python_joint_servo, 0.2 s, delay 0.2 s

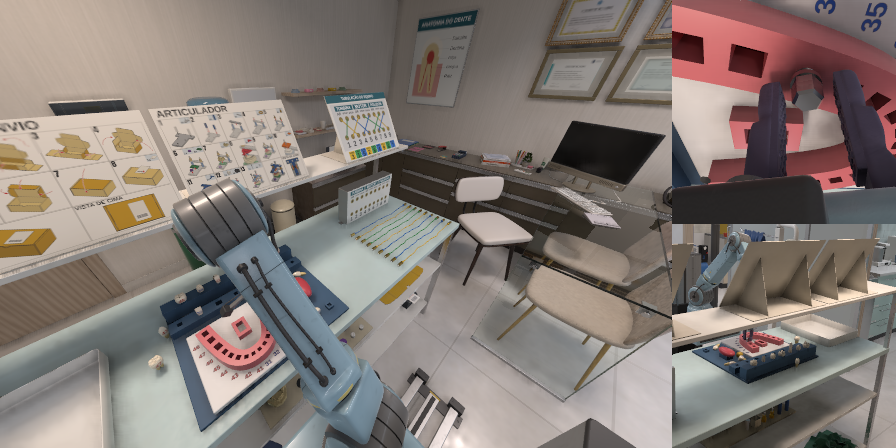R joints -18 33 -23 121 14 36 43, 490 -5 73, 0 -1 -100, -96 -27 0, 27. Torso joints 510. Base. Camera 5 124 696, 61 -57 -56, -68 -73 0
arm.servo_j([-0.310, 0.569, -0.408, 2.104, 0.247, 0.625, 0.750])
arm.gripper.move(0.027)
torso.move(0.510)
base.move(0.000, 0.000, 0.000)

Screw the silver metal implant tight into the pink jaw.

arm.servo_j([-0.122, 0.526, -0.140, 2.132, -0.005, 0.568, 0.103])
